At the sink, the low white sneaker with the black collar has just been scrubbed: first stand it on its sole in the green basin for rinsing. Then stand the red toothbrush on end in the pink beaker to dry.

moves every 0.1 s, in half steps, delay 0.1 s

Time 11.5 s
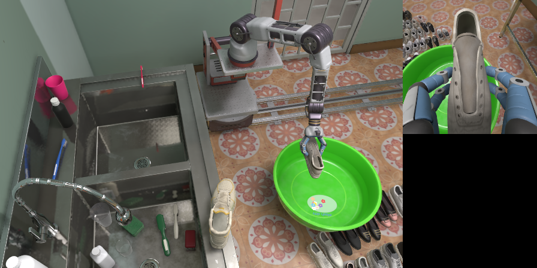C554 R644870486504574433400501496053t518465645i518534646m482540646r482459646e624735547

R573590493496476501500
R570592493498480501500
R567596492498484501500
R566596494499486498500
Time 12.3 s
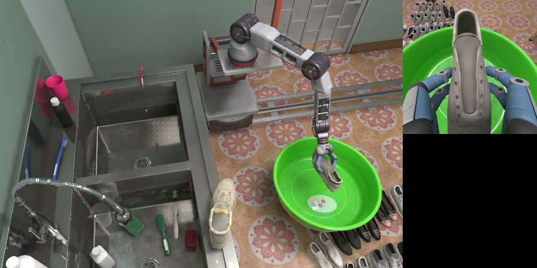C554 R670906484517573434403500475053t518465645i518534646m482540646r482459646e632773549

R523542499
R511520498
R504506499500498500500
hold
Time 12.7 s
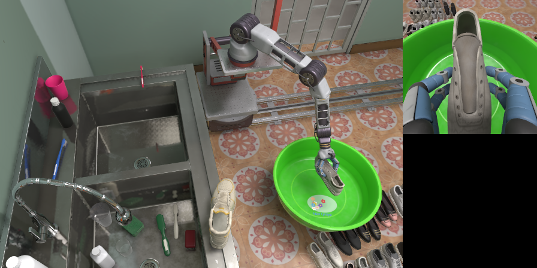C554 R675915484517573434403500475053t518465645i518534646m482540646r482459646e632785552

hold
hold
R500502497
R500512497e502512496
R500528497e506526492
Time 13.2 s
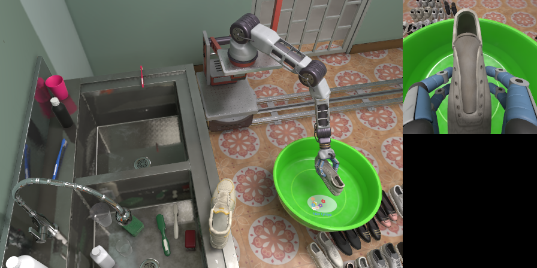C554 R675915484518573434403500474053t518465645i518534646m482540646r482459646e632785552

R500544497e508540491
R502552499t500531490i500453480m500452482r500548482e506548492
R500548500e506546492
R500544500e508540493
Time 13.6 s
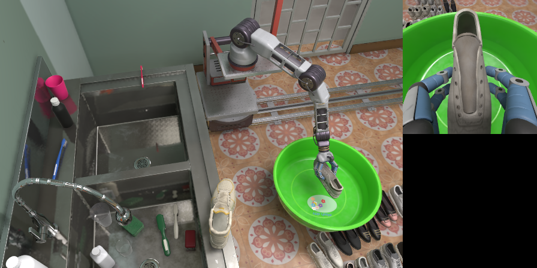C554 R675923483517573434403500474053t518465645i518534646m482540646r482459646e633792550

R500536500e508532493
R501538502e508534493
R500538503e508534493
R498542501e506538495
